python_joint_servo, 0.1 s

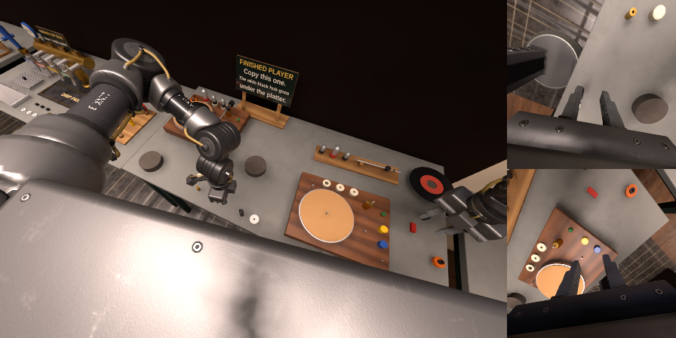R joints 105 72 -117 132 -78 -4 15, 348 -429 246, 0 1 -100, -73 -69 0, 39. L joints 83 20 -120 131 -69 -26 111, 320 173 132, -1 0 -100, 100 5 -1, 32. Torso joints 874. Base. Camera 114 16 752, 47 12 -87, 25 -97 0
right.servo_j([1.836, 1.261, -2.037, 2.303, -1.353, -0.078, 0.259])
right.gripper.move(0.039)
left.servo_j([1.446, 0.349, -2.095, 2.292, -1.203, -0.448, 1.942])
left.gripper.move(0.032)
torso.move(0.874)
base.move(0.000, 0.000, 0.000)

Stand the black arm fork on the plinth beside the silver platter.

right.servo_j([1.852, 1.260, -2.032, 2.309, -1.372, -0.060, 0.243])
left.servo_j([1.366, 0.180, -2.108, 2.190, -1.201, -0.483, 1.989])
